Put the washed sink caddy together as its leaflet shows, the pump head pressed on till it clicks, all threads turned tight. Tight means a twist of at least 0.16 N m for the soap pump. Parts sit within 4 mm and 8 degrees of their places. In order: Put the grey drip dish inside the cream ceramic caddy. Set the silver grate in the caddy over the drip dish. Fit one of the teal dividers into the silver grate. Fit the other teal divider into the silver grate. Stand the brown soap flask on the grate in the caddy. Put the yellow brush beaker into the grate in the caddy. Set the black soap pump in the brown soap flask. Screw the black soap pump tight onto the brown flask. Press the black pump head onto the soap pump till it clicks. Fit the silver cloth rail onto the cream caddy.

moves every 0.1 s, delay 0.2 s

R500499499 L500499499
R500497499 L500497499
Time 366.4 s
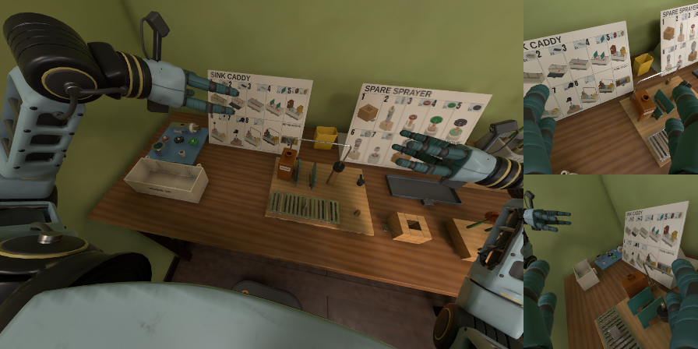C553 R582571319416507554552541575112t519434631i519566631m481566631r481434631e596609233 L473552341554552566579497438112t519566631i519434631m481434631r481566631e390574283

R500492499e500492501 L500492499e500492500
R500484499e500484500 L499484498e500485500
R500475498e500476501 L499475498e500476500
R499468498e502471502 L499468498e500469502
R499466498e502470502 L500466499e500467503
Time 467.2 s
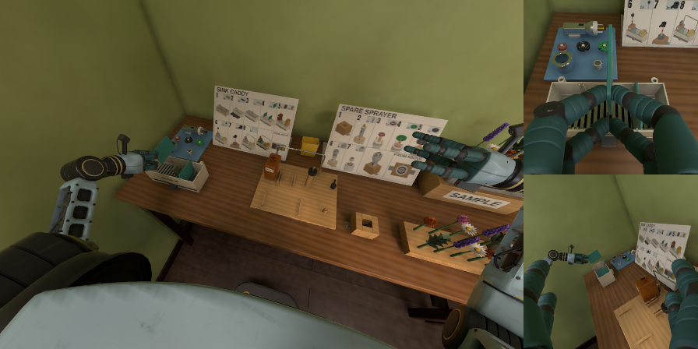C553 R589571317416507554552541575112t519434631i519566631m481566631r481434631e599607233 L396627359523561575596499471000t519505631i519491631m481493630r481504630e402605244

L474534505
L483526503
L491515501
L496507500
hold
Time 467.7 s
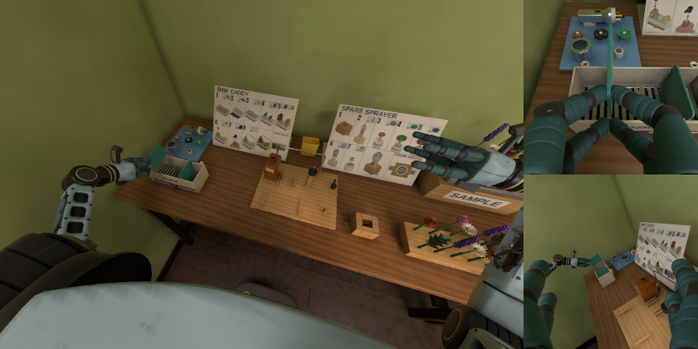C553 R589571317416507554552541575112t519434631i519566631m481566631r481434631e599607233 L385639361523560577596500471000t519505631i519491631m481493630r481504630e402606249

hold
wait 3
L501499498
L502499498
hold
hold
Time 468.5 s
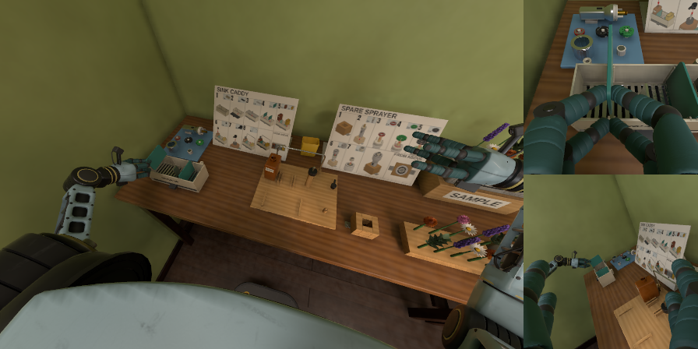C553 R589571317416507554552541575112t519434631i519566631m481566631r481434631e599607233 L385640361522560577596500472000t519505631i519491631m481493630r481504630e403606249

hold
hold
L501503499501500501500
L501506498501500502500
L501509498500500502500
L501509499499500502500
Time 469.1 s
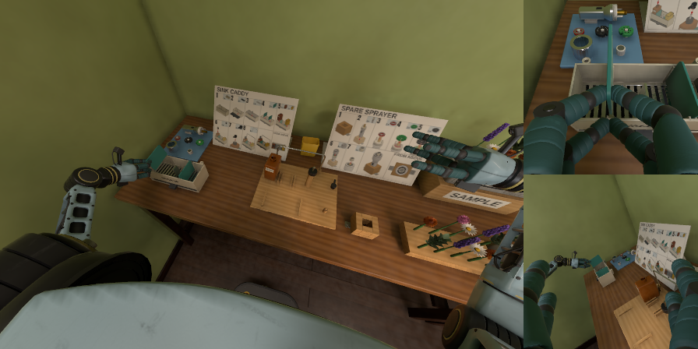C553 R589571317416507554552541575112t519434631i519566631m481566631r481434631e599607233 L385641361522560577596501472000t519505631i519491631m481493630r481504630e403606249

L501510500498500501500
L500510500498500501500
L500508500498498501500
L500505500498498501500
L501504500498500501500
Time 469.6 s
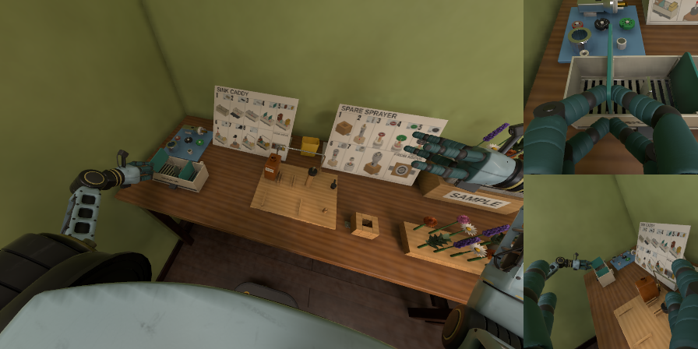C553 R589571317416507554552541575112t519434631i519566631m481566631r481434631e599607233 L385645362520562576596503472000t519505631i519491631m481493630r481504630e404607249

L501505500498503501500
L501508500496503501500
L500511501495501502500
L500514501496499501500
L501516500t500488494i500521489
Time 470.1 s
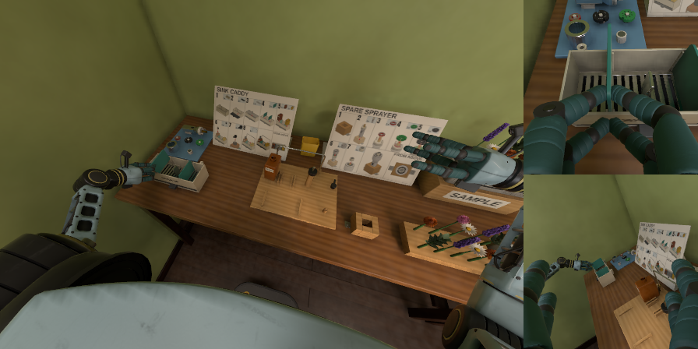C553 R589571317416507554552541575112t519434631i519566631m481566631r481434631e599607233 L385648362520566573596503471000t519505631i519491631m481493630r481504630e403606251

L501516499
L501515499
L501511499
hold
hold
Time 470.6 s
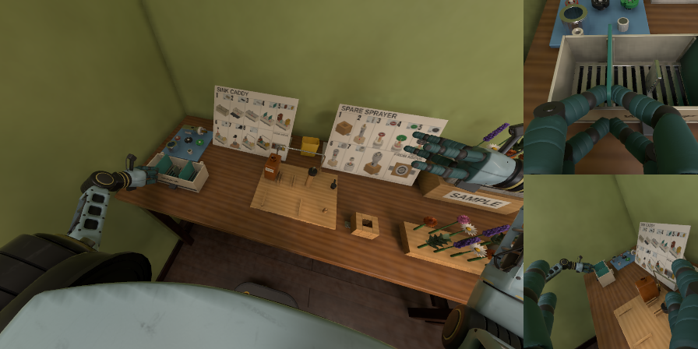C553 R589571317416507554552541575112t519434631i519566631m481566631r481434631e599607233 L385654362519567571596503472000t519505631i519491631m481493630r481504630e404607253

hold
hold
Lt500491496i500516492m500513494r500487493
Lt500497499i500506498m500504498r500495498
Lt500501500i500499500m500499500r500501500
Lt500503500i500497500m500497500r500503500
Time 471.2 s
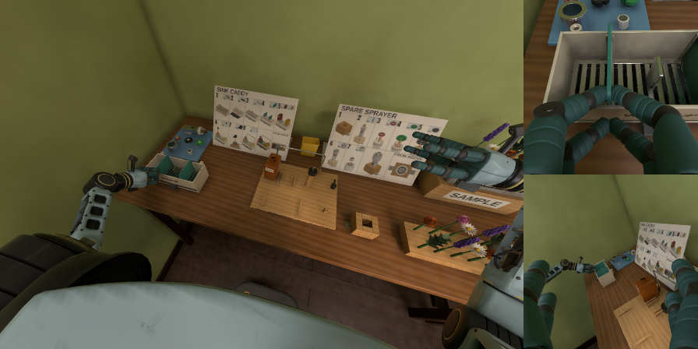C553 R589571317416507554552541575112t519434631i519566631m481566631r481434631e599607233 L385655362519567571596503472000t519506631i519491631m481493630r481504630e404607253

Lt500505500i500495500m500495500r500505500
Lt500510499i500492499m500494500r500509500
Lt500508500i500494500
Lt500505500i500498500m500496500r500507500
Lt500501500
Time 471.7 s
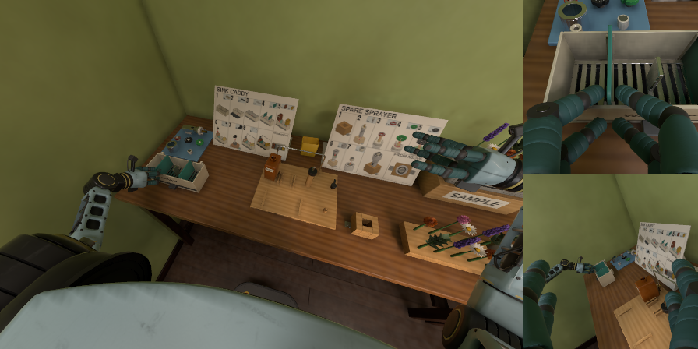C553 R589571317416507554552541575112t519434631i519566631m481566631r481434631e599607233 L385655362519567571596503472016t519515631i519483631m481487631r481512631e404607253

hold
L500497499
L500485499
L500471499t500506500i500494499m500493500r500507500
L500459499t500518500i500482499m500481500r500518500
L501454499500501500500t500523500i500477500m500476500r500523500
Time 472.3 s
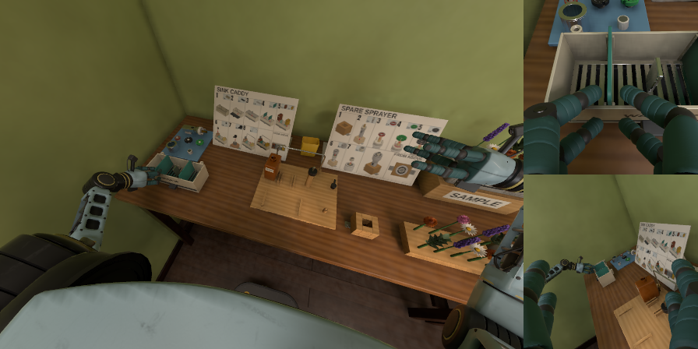C553 R589571317416507554552541575112t519434631i519566631m481566631r481434631e599607233 L385653362519567571596503472016t519516631i519484631m481484631r481516631e403607252

L505457499
L511464500501502499500
L522473502m500496500e496496497
L533479504502502499500
L544487504502502499500
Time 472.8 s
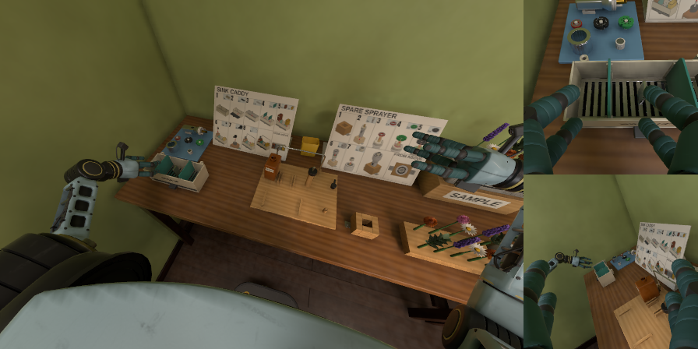C553 R589571317416507554552541575112t519434631i519566631m481566631r481434631e599607233 L387637363520567571596503471062t519540631i519461631m481461631r481539631e400604251

L552492505
L555496505501502499500
L556497506502502498500
L555498505
L554499505502502498500
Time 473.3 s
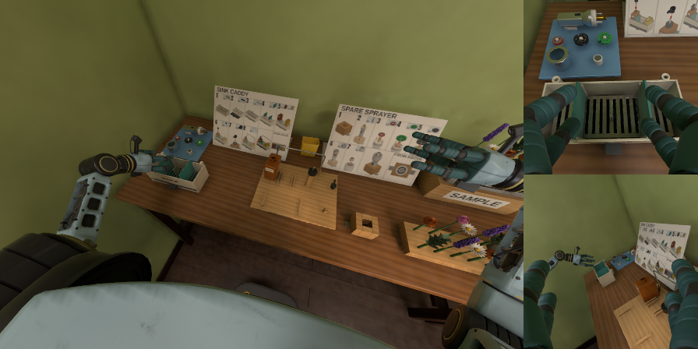C553 R589571317416507554552541575112t519434631i519566631m481566631r481434631e599607233 L405633365522566572595502469063t519540631i519460631m481460631r481540631e403607250

L554499505
L553499505501503499500
L554499505501503499500
L554499506502503499500
L554499506
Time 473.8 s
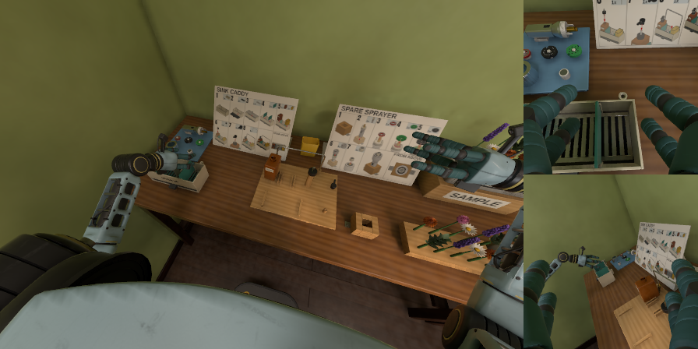C553 R589571317416507554552541575112t519434631i519566631m481566631r481434631e599607233 L427633368525564573594501467063t519540631i519460631m481460631r481540631e410611253

L553499505502502499500
L553499505
L553499505502502499500
L553499505e525508514
L553499505501502499500
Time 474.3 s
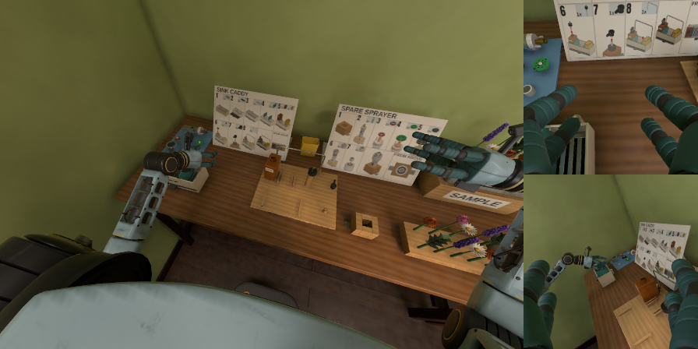C553 R589571317416507554552541575112t519434631i519566631m481566631r481434631e599607233 L449633370527563573593501464063t519540631i519460631m481460631r481540631e420616257

L554499505501502498500
L554499505502502498500
L553499505502502499500
L553499505502502499500
L553499505
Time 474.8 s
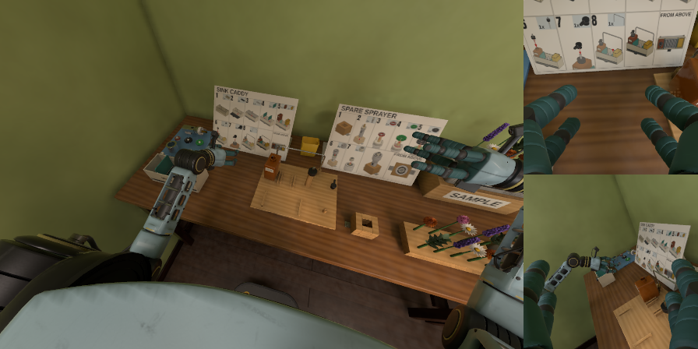C553 R589571317416507554552541575112t519434631i519566631m481566631r481434631e599607233 L470633373530561574593501462063t519540631i519460631m481460631r481540631e431618262

L553499505501502499500
L553499505501502499500
L554499505502502499500e531497515
L559499506502502499500
L563499507502502498500
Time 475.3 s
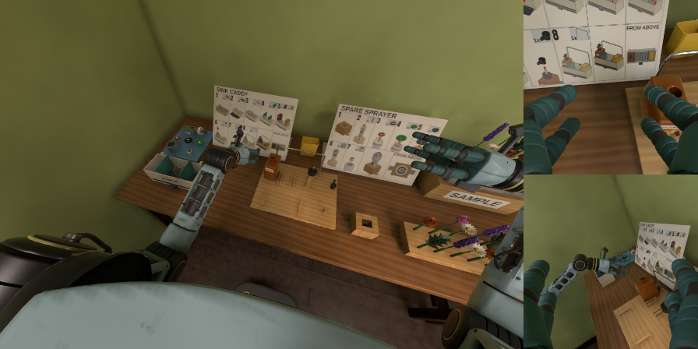C553 R588571317416507554552541575112t519434631i519566631m481566631r481434631e599607233 L492633375532560574592500460063t519540631i519460631m481460631r481540631e445619268

L555501505
L541503503501502499500
L524503501
hold
hold
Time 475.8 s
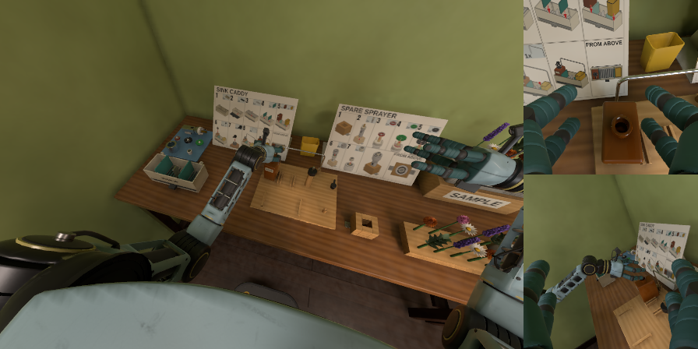C553 R588571317416507554552541575112t519434631i519566631m481566631r481434631e598607232 L512633378534558574591500458063t519540631i519460631m481460631r481540631e455617272

hold
hold
hold
hold
hold
L496500499
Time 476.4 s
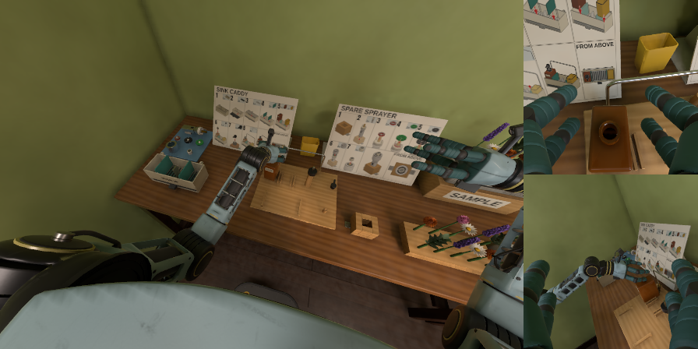C553 R588571317416507554552541575112t519434631i519566631m481566631r481434631e599607232 L515634378535558574590500457063t519540631i519460631m481460631r481540631e457616272

hold
hold
L498499500
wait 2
L499514499500499500500t500497500i500504500m500504500r500496500
L499527498501498500500t500492500i500512499m500512499r500488499
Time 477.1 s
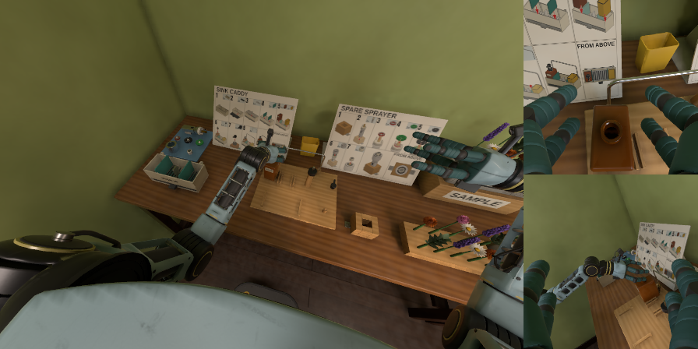C553 R588571317416507554552541575112t519434631i519566631m481566631r481434631e599607232 L514634378535558574590500457063t519540631i519460631m481460631r481540631e457616272

L499535498t500496500i500506500m500506500r500494500
L499533498t500501500i500499500m500499500r500501500
L499523498500499500500t500503500
hold
hold
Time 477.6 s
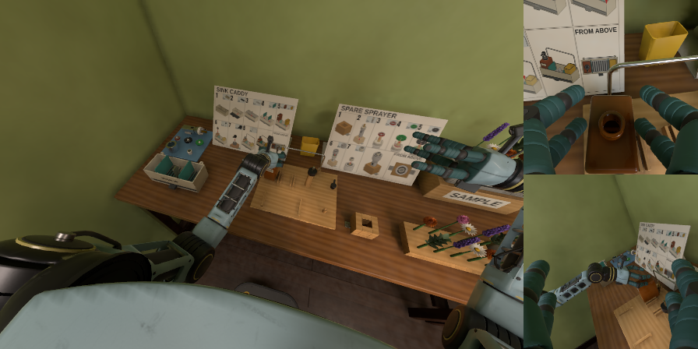C553 R588571317416507554552541575112t519434631i519566631m481566631r481434631e599607233 L514644378533557575591500459054t519536631i519466631m481466631r481535631e458617270

Lt500495500i500505500m500505500r500495500
Li500505500
Lt500495500i500505500
Lt500497500i500505500m500505500r500495500
Lt500491498i500514497m500515497r500485497
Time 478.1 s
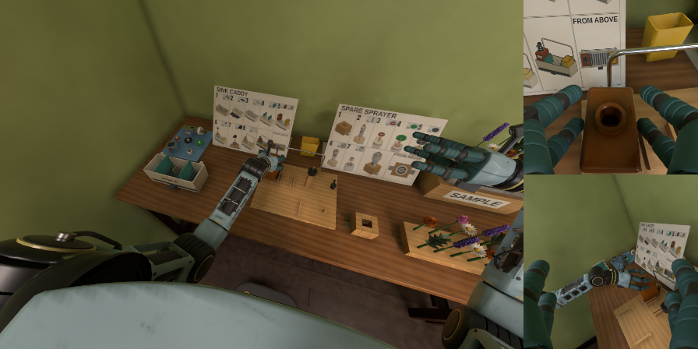C553 R588571317416507554552541575112t519434631i519566631m481566631r481434631e599607233 L514646378533557575591500460050t519533631i519467631m481466631r481534631e458617270

Lt500485497i500523494m500525494r500476494
Lt500501500i500498500m500502500r500498500
Lt500506502
Li500486503
Lm500503500
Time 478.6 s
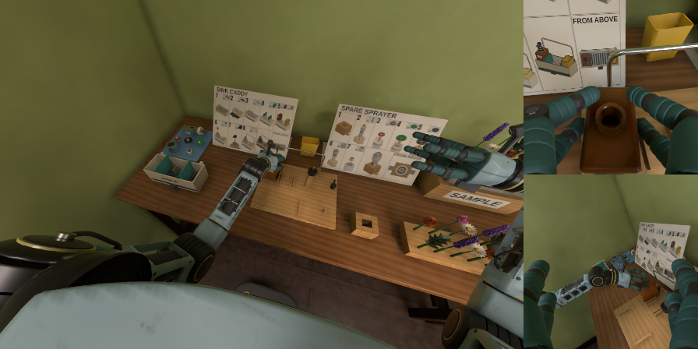C553 R588571317416507554552541575112t519434631i519566631m481566631r481434631e599607232 L514646378533557575591500460029t519525630i519480629m481467631r481533631e458617270

Lr500497500
Lm500504500r500496500
hold
Lm500505500r500495500
L499497500
L499492500r500495500
L497479500m500505499r500494500e496499504
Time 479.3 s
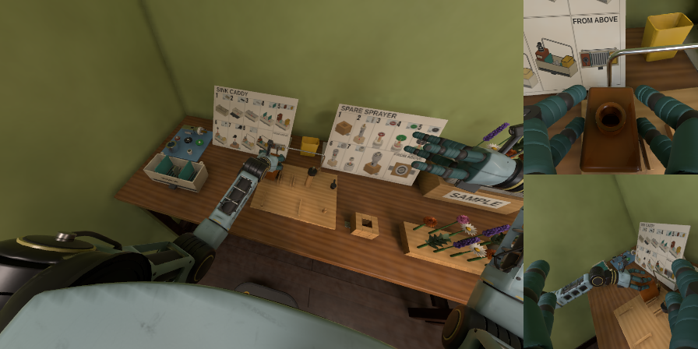C553 R588571317416507554552541575112t519434631i519566631m481566631r481434631e599607233 L514646378533557575591500460045t519531631i519469631m481467632r481533631e458617270

L493467499m500506499r500494499
L477459499
L461457499500499499500r500494499
L447457500m500507499r500493499
L441457500500498500500
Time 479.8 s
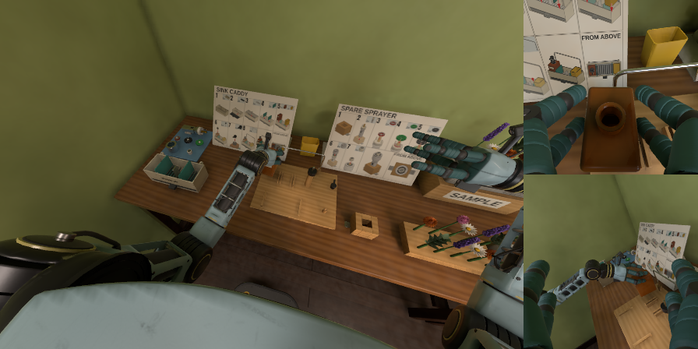C553 R588571317416507554552541575112t519434631i519566631m481566631r481434631e598607232 L511636378533557575592500460045t519531631i519469631m481467631r481533632e456617271

L439457500500498500500
L438458500r500492499e466498506
L437461500500498500500m500508498r500492498e465496506
L435465501501498500500e465495506
L432472500500498500500r500492498e465495502
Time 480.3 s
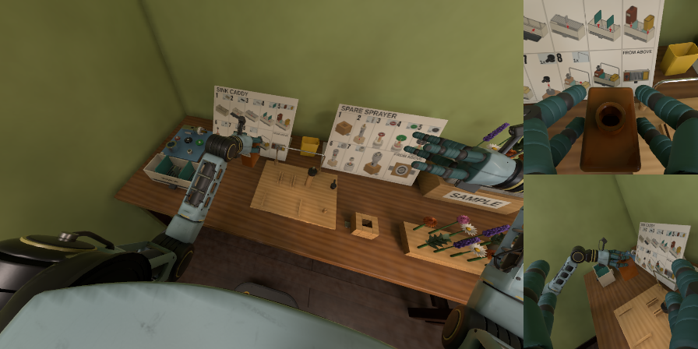C553 R588571317416507554552541575112t519434631i519566631m481566631r481434631e599607232 L488620378532557576592500462045t519531631i519469631m481467631r481533632e444618271

L430479500500498500500m500509499e465494499
L428486500500498500500m500509499r500491499
L426492500500498500500
L425496500501497501500
L425498500r500490499
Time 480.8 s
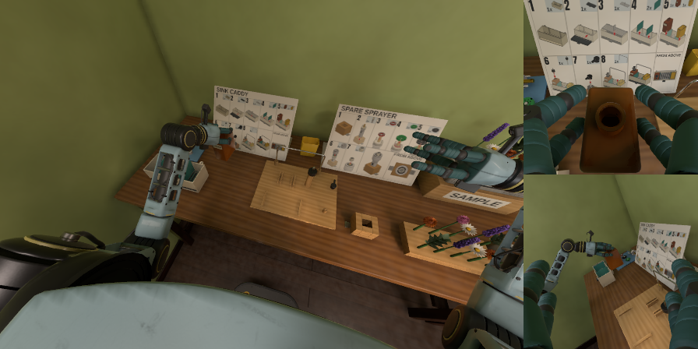C553 R589571317416507554552541575112t519434631i519566631m481566631r481434631e599607232 L458611379530557576593499464045t519531631i519469631m481468631r481532631e428615271

L426499500500497500500m500510499
L426500500
L426503500500498500500m500510498r500490498
L426505500500498501500m500511498
L427509500500497501500r500489498
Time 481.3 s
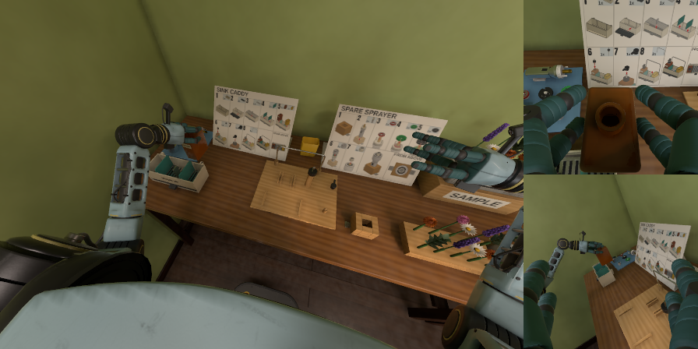C553 R589571317416507554552541575112t519434631i519566631m481566631r481434631e599607232 L429611379528557577594499467045t519531631i519469631m481468631r481532631e416612267

L427512499
L428515499500497500500m500511498
L429516499
L435516499501497500500m500512498r500488498
L443514499
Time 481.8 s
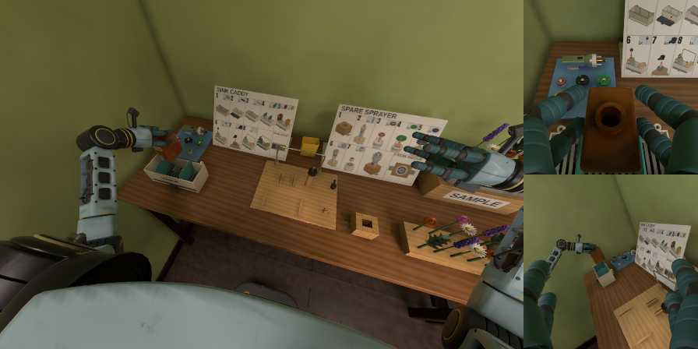C553 R589571317416507554552541575112t519434631i519566631m481566631r481434631e599607233 L400616380526557578595499469045t519531631i519469631m481468631r481532631e409607267

L455511499500498501500
L468507499
L482503499
Lm500513498r500487498
L497500498
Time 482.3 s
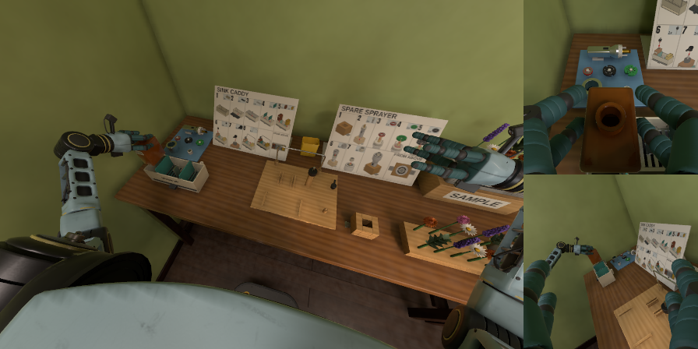C553 R589571317416507554552541575112t519434631i519566631m481566631r481434631e599607232 L382621380524557578596499471045t519531631i519469631m481468631r481532631e405603270

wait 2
Lr500487497
L501499499m500514497r500486497
hold
L502499499
L503498499
hold
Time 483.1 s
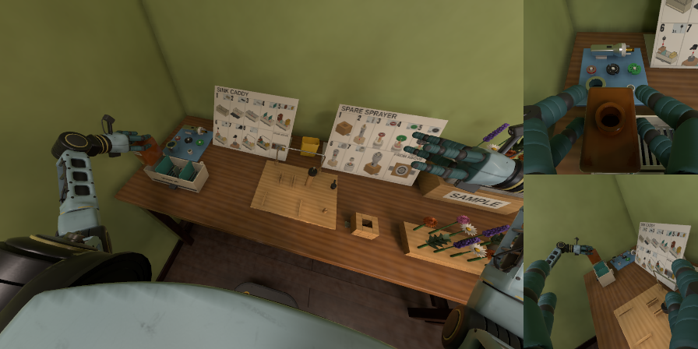C553 R589571317416507554552541575112t519434631i519566631m481566631r481434631e599607232 L381621380524557578596500471045t519531631i519469631m481468631r481532631e404603270

Lm500515497r500486497
L501499498
Lr500485497
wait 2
L500507498501499500500m500516497
L500516498
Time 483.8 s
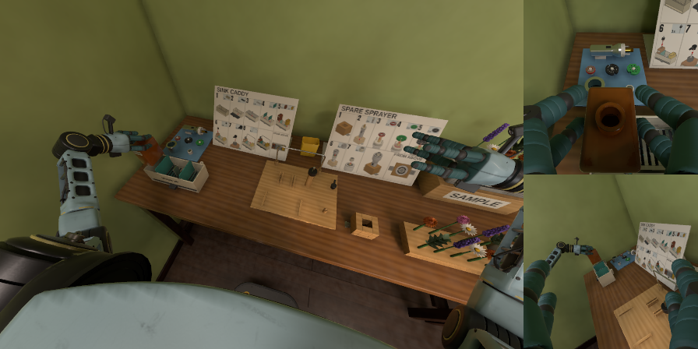C553 R589571317416507554552541575112t519434631i519566631m481566631r481434631e599607232 L382621380524557578596500471045t519531631i519469631m481468631r481532631e405603270

L500526498
L500531498r500484497
L501534498
L501534498
L501531498m500517497
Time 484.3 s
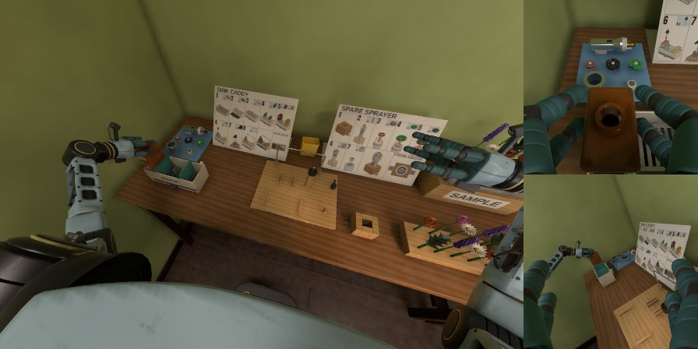C553 R589571317416507554552541575112t519434631i519566631m481566631r481434631e599607233 L382629380523557579596500472045t519531631i519469631m481468631r481532631e406605270

L500525498
L500516498m500517496
Lr500483497
hold
Lm500517496
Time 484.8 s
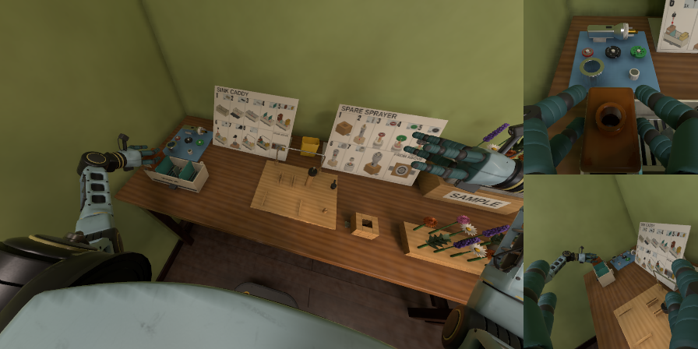C553 R589571317416507554552541575112t519434631i519566631m481566631r481434631e599607232 L382640379523557579596500472045t519531631i519469631m481468631r481532631e409606270

hold
Lm500517496r500482496
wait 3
Lm500518496
Lr500481496
hold
L500499499
hold
hold
Lt500506500i500494500m500513497r500486497
Lt500509500i500491500m500508498r500490498
Li500492500m500507498r500491498
Lm500506499r500493498
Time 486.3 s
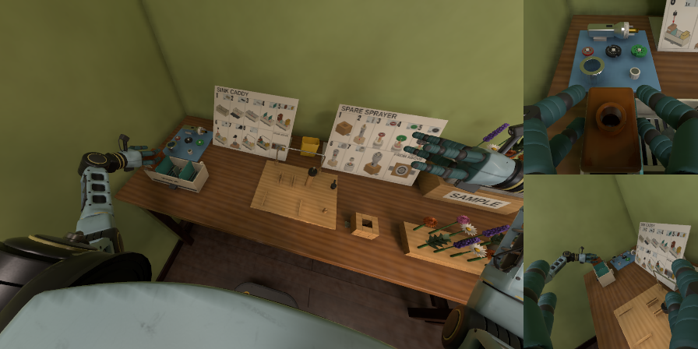C553 R589571317416507554552541575112t519434631i519566631m481566631r481434631e599607232 L382640379523557579596500472054t519535631i519465631m481468631r481532631e409606270

Lm500505499r500495498
Lm500504499r500496499
Lm500503499r500497499
Lm500502500r500498500
Lm500501500r500499500
Lm500499500r500501500
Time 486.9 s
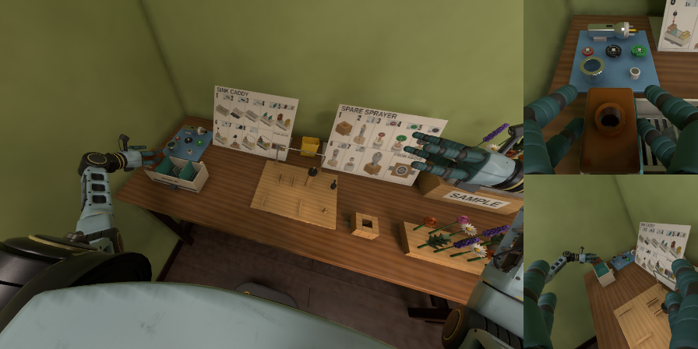C553 R589571317416507554552541575112t519434631i519566631m481566631r481434631e599607232 L382640379523557579596500472063t519539631i519461631m481466630r481533630e409606270

L500498499m500499500r500502500
L500496499m500498500r500503500
L500491498m500497501r500504501
L501477497499500500500m500496501r500505501
L502464493498501501500m500496500r500505500
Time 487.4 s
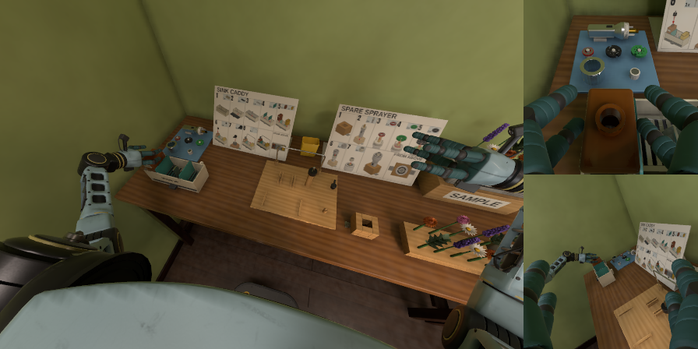C553 R589571317416507554552541575112t519434631i519566631m481566631r481434631e599607232 L382639379523557579596500472063t519539631i519461631m481464631r481535631e409606270

L507462482494505503500m500497500r500503500
L511467470489508506500
L516474460485512508500
L518479455482513509500
L520482452481514510500
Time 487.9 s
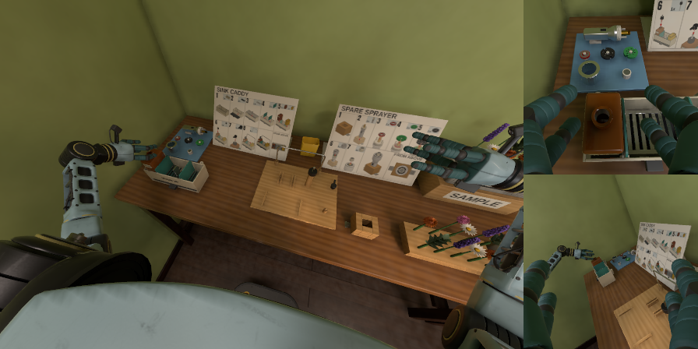C553 R589571317416507554552541575112t519434631i519566631m481566631r481434631e599607232 L384627372524565572594502466063t519539631i519461631m481460631r481540631e404605265

L520483451480515510500
L521484450480515510500
L520484450480515509500e480483486
L519486454481514508500
L517488459483513507500
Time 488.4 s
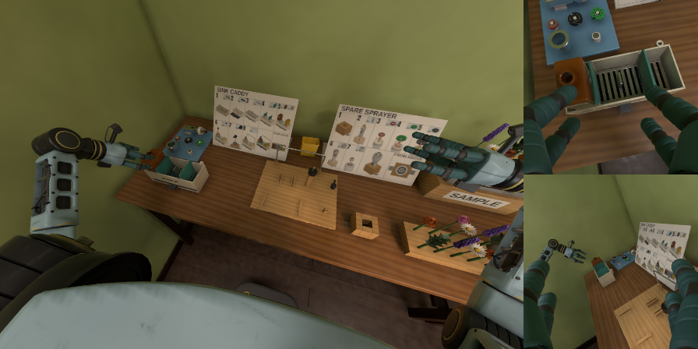C553 R589571317416507554552541575112t519434631i519566631m481566631r481434631e599607233 L392621353525584548586504448063t519540631i519460631m481460631r481540631e397600257

L513490468486510506500
L509492476490507504500
hold
L503498492496503501500
hold
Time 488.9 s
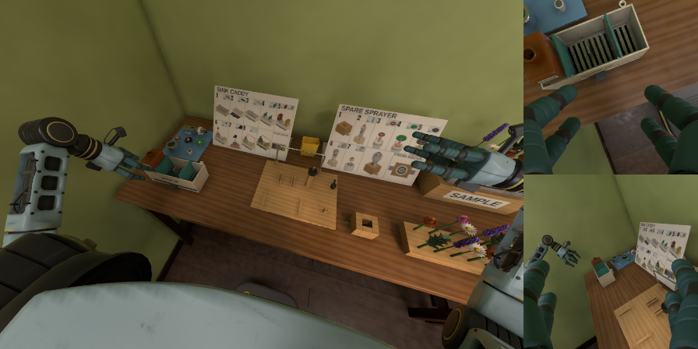C553 R589571317416507554552541575112t519434631i519566631m481566631r481434631e599607233 L397617340522593530578501438063t519540631i519460631m481460631r481540631e393596254

L501500497499501500500
L500499498
hold
L500499499
B500501495
B501503487
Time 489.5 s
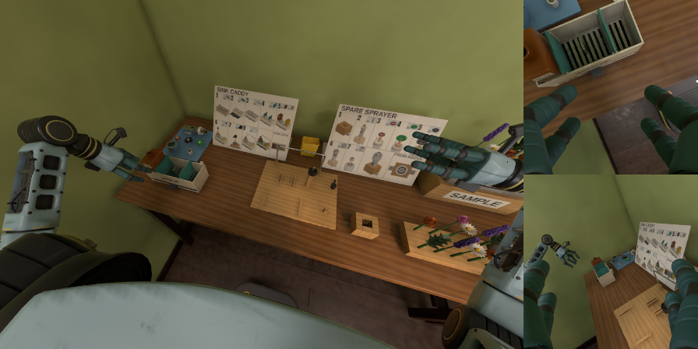C553 R589571317416507554552541575112t519434631i519566631m481566631r481434631e599607233 L397617339523593528577500437063t519540631i519460631m481460631r481540631e393596254

B503504478
B504506469
B504508460
B505510452
B507511445
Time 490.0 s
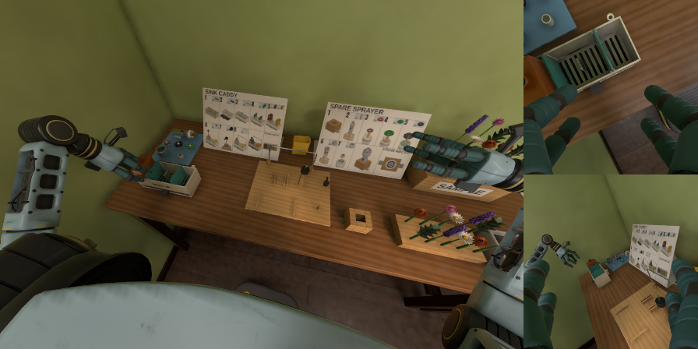C553 R589571317416507554552541575112t519434631i519566631m481566631r481434631e599607233 L397617340523593528577500437063t519540631i519460631m481460631r481540631e392596254

B507512439
B508513433
B508514428
B509514424
B509515422
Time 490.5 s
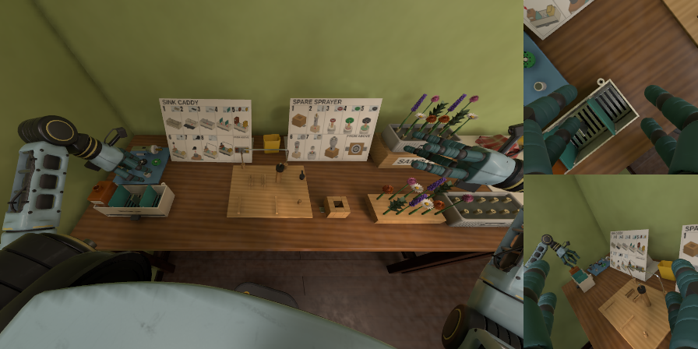C553 R589571317416507554552541575112t519434631i519566631m481566631r481434631e599607233 L397617340523593528577500437063t519540631i519460631m481460631r481540631e393596254

B510516420
B510516419
B510515420
B509515421
B509515423
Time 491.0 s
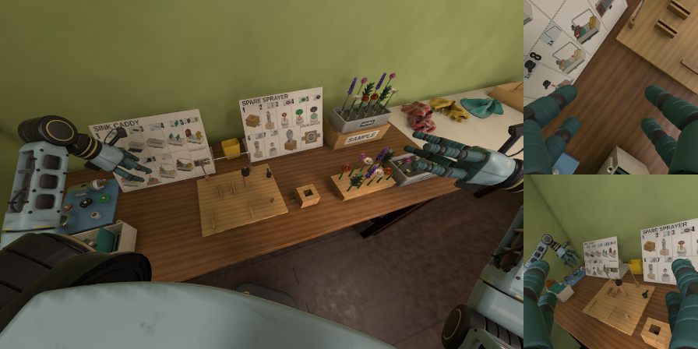C553 R589571317416507554552541575112t519434631i519566631m481566631r481434631e600607233 L397617340523593528577500437063t519540631i519460631m481460631r481540631e393596254

B508514427
B508513432
B507512438
B507511444
B506510451
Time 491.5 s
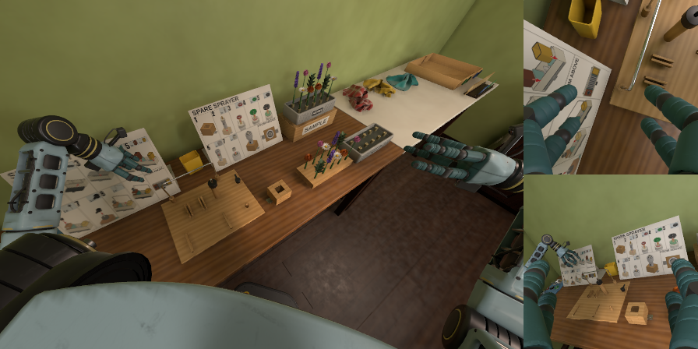C553 R589571317416507554552541575112t519434631i519566631m481566631r481434631e600607235 L397617340523593528577500437063t519540631i519460631m481460631r481540631e392596251

B505508459
B503506467
B502505476
B501503485
hold
